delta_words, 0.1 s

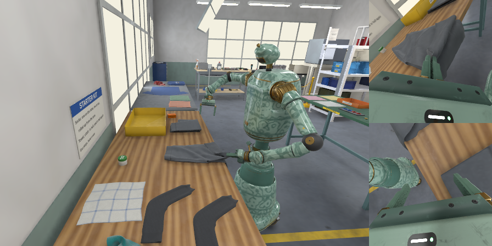R 210 541 1640, -11 90 -42, -97 -1 23, 110. L 312 670 1161, -72 31 62, 63 67 40, 3. Base. Camera 1518, 1 36 93, 100 -2 0

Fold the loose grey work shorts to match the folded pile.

R right 0 L down 2 away 1 open 2
